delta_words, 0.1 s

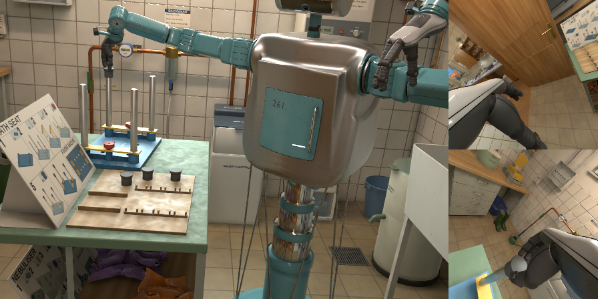R -445 300 1777, 0 100 0, -47 0 88, 34, tips 15 21 124, 21 70 125, 4 70 125. L 360 136 884, 0 100 0, 81 1 58, 96, tips 15 12 123, 21 -106 124, 4 -106 125. Base. Camera 610, 2 33 94, 100 -8 0

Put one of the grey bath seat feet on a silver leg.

R right 1 up 6 near 1 open 1t500499500i500501500m500501500
